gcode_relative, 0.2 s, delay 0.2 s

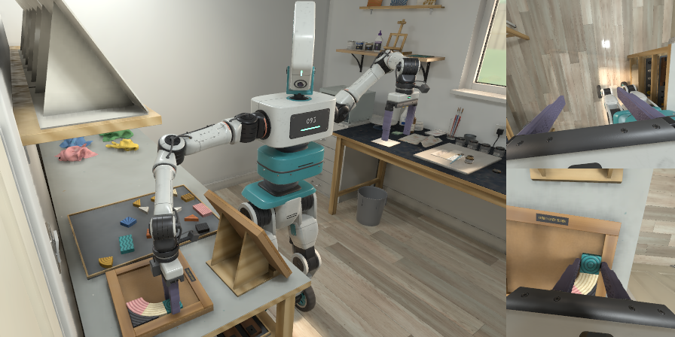R 340 -679 43, 0 0 -100, 100 -7 0, 52. L 339 280 382, 0 0 -100, 0 -100 0, 128. Base. Camera 1087 -902 804, -76 51 -41, 56 83 1

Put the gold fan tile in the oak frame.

T1 G91 G1 X-2.1 Y-0.9 Z18.9 A0.1 B0.0 C-0.5 S57.9
